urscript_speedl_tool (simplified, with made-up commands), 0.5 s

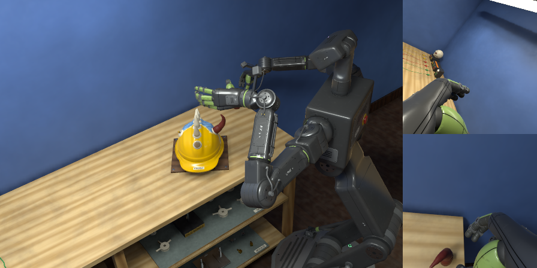R 118 1300 2061, -36 93 -8, -20 0 98, 48, tips 15 15 124, 23 78 125, 6 78 125, -10 40 66, -22 39 60. L -27 835 1350, -40 16 90, 91 3 40, 96, tips 15 12 123, 21 -106 124, 4 -106 125, -13 -107 122, -28 -104 102. Base. Camera 1422, -5 61 79, 100 8 0

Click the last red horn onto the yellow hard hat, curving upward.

right: speedl(in_tool([-0.011, 0.019, 0.025, 0.01, -0.04, 0.00]), a=5)
right: rq_move(128)
right: set_thumb([0.000, 0.000, 0.000])
right: set_index([0.000, 0.000, 0.000])
right: set_middle([0.000, 0.000, 0.000])
right: set_ring([0.000, 0.000, 0.000])
right: set_little([0.000, 0.000, 0.000])
left: speedl(in_tool([0.000, 0.000, 0.001, 0.00, 0.00, 0.00]), a=5)
left: rq_move(0)
left: set_thumb([0.000, 0.000, 0.000])
left: set_index([0.000, 0.000, 0.000])
left: set_middle([0.000, 0.000, 0.000])
left: set_ring([0.000, 0.000, 0.000])
left: set_little([0.000, 0.000, 0.000])
set_base([0.000, 0.000, 0.000])
